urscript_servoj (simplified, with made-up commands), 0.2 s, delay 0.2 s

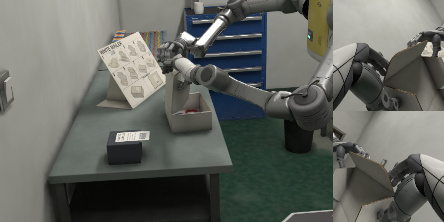R joints 56 66 -79 101 43 24 37, 683 -144 1094, 30 71 -64, 37 53 76, 60, tips 12 13 134, 25 89 135, 6 89 135, -11 89 132. L joints 36 48 -50 110 26 -8 38, 668 52 1094, 40 -65 -65, -45 47 -76, 60, tips 12 -12 134, 25 -88 136, 6 -89 135, -12 -89 131. Torso joints 815. Base. Camera 733 1680 1580, -1 -94 -35, -100 4 -6
right: servoj([0.9794, 1.1470, -1.3772, 1.7622, 0.7499, 0.4187, 0.6371])
right: rq_move(108)
right: set_thumb([0.012, 0.013, 0.134])
right: set_index([0.025, 0.089, 0.135])
right: set_middle([0.006, 0.089, 0.135])
right: set_ring([-0.011, 0.089, 0.132])
left: servoj([0.6369, 0.8315, -0.8681, 1.9187, 0.4505, -0.1388, 0.6688])
left: rq_move(108)
left: set_thumb([0.012, -0.012, 0.134])
left: set_index([0.025, -0.088, 0.136])
left: set_middle([0.006, -0.089, 0.135])
left: set_ring([-0.012, -0.089, 0.131])
set_torso([0.815])
set_base([0.000, 0.000, 0.0000])

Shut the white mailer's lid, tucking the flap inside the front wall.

right: servoj([0.8426, 1.1573, -1.2558, 1.8462, 0.7503, 0.3966, 0.4862])
right: rq_move(109)
right: set_thumb([0.013, 0.013, 0.134])
right: set_index([0.024, 0.089, 0.135])
right: set_middle([0.006, 0.088, 0.135])
right: set_ring([-0.011, 0.090, 0.132])
left: servoj([0.5256, 0.7919, -0.8097, 1.9749, 0.3452, -0.1301, 0.6040])
left: rq_move(112)
left: set_thumb([0.012, -0.014, 0.134])
left: set_middle([0.006, -0.088, 0.136])
left: set_ring([-0.012, -0.089, 0.132])
set_base([0.000, 0.000, 0.0001])
